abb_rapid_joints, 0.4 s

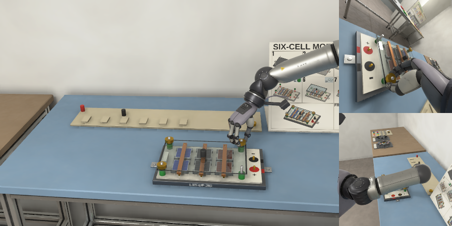R joints 106 51 53 89 141 44 110, 510 -136 54, 0 3 -100, 19 98 3, 19, tips 11 21 104, 20 53 105, 6 53 105, -8 35 47. Torso joints 794. Base. Camera -166 706 694, 68 -58 -45, -66 -75 -5
MoveAbsJ [105.7,50.7,53.0,89.4,141.3,44.5,110.0], vmax, fine, tool0;
g_MoveTo 19.2;
Set_thumb [11.2,21.3,103.8];
Set_index [20.3,53.4,105.1];
Set_middle [5.9,52.9,104.6];
Set_ring [-8.3,35.3,47.1];
Set_torso [794.2];
Set_base [0.0,0.0,0.0];

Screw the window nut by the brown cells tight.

MoveAbsJ [106.5,51.9,52.2,91.3,140.6,41.8,112.3], vmax, fine, tool0;
g_MoveTo 4.5;
Set_thumb [16.3,40.4,97.8];
Set_index [18.8,43.2,102.2];
Set_middle [5.2,43.2,100.4];
Set_ring [-8.3,36.3,47.1];
Set_base [0.2,0.0,0.0];
